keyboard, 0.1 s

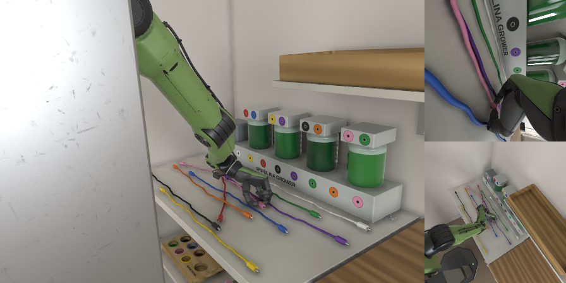R 135 504 941, 22 71 -67, 95 0 31, 6, tips 17 29 106, 19 56 108, 6 43 74, -10 40 65. Base. Camera 508, -2 28 96, 100 6 0

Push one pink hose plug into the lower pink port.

> x5 thumb 1 6 -2 index 2 -8 -4 middle -1 0 -1 ring 0 0 -1
